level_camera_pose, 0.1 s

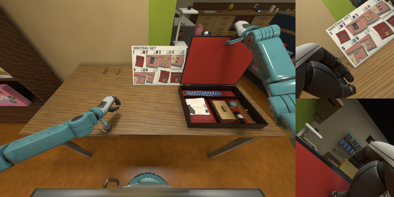R 458 195 627, 15 72 68, 16 -69 70, 38, tips 15 22 124, 21 74 125, 4 75 125. L -173 458 346, 25 85 46, -13 50 -85, 4, tips 15 -37 124, 21 -57 126, 4 -56 125. Base. Head 0 49. Camera 1363, 0 75 66, 100 0 0
R615549407515572568516431570038t500500500i500500500m500500500 L457614337525585546487550415004t500500500i500500500m500500500 B500500500 E500500

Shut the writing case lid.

R615547401514573567514431571038t500496500i500502501m500501500 Lm500499500
